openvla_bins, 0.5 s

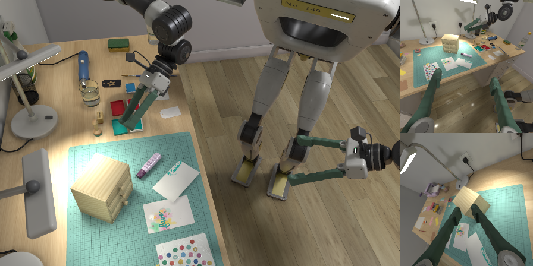R -203 -30 1012, -53 85 -5, -51 -26 82, 27. L 250 67 915, -85 7 51, 34 -68 65, 124. Camera 993, 5 -64 -77

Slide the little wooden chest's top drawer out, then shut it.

142 159 119 115 155 136 55 128 128 128 128 128 128 255
